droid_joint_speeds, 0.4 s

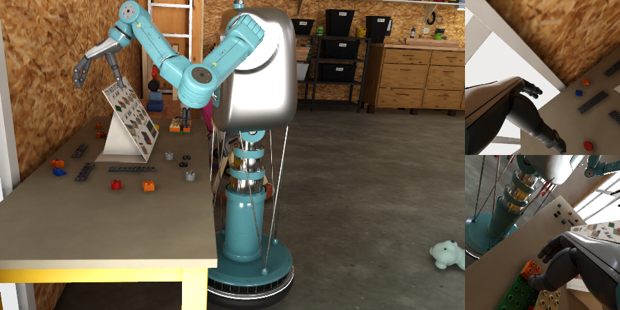R joints -21 50 9 111 85 -77 -86, 261 -341 767, 1 0 -100, 1 100 0, 40, tips 15 19 124, 21 74 125, 4 74 125. L joints 48 50 -17 119 47 -101 36, 501 328 1041, 0 0 -100, -100 -8 0, 96, tips 15 12 123, 21 -106 124, 4 -106 125. Torso joints 302. Base. Camera 222 1543 1223, -10 -95 -31, -100 9 5

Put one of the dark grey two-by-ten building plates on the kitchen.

[0.63, -0.02, -0.44, 0.00, -0.11, -0.10, 0.40, 0.58, 0.000, 0.000, 0.000, 0.000, 0.000, 0.000, 0.000, 0.000, 0.000, 0.00, 0.00, 0.00, 0.00, 0.00, 0.00, 0.00, 0.00, 0.000, 0.000, 0.000, 0.000, 0.000, 0.000, 0.000, 0.000, 0.000, 0.000, 0.000, 0.000, 0.000]
